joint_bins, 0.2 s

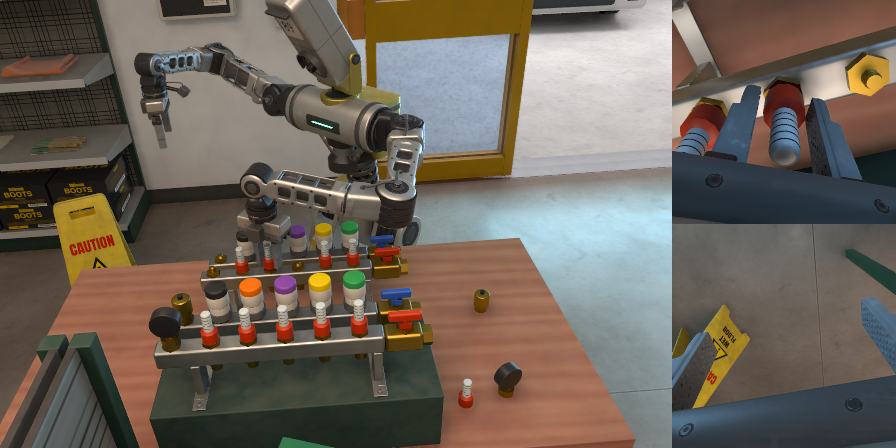R joints 17 103 0 109 -72 102 -121, 321 -440 1098, 0 0 -100, 65 76 0, 110. L joints 86 36 -80 98 -92 98 -102, 452 137 987, 0 0 -100, -27 96 0, 36. Torso joints 416. Base. Camera 1109 989 1759, -61 -58 -54, -67 74 -5

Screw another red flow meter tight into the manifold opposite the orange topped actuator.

128 128 128 128 128 128 128 255 127 128 130 128 127 129 210 83 128 128 128 128
